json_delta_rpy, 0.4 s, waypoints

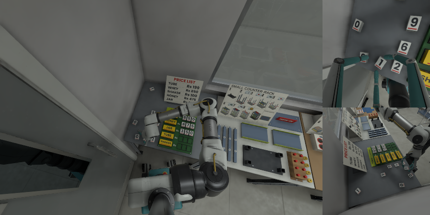R 364 87 47, 18 25 -95, -55 -77 -31, 56, tips 0 -34 200, 30 17 200, -30 18 200. Base. Camera 43 -12 1154, 45 -5 -89, -12 -99 0

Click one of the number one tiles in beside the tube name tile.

{"arm": {"position": {"x": -1.0, "y": 4.3, "z": -24.1}, "rotation": {"roll": 1.2, "pitch": -0.6, "yaw": -0.1}, "index": {"index_x": 0.0, "index_y": 0.1, "index_z": -0.1}, "middle": {"middle_x": 0.1, "middle_y": 0.1, "middle_z": 0.2}}}
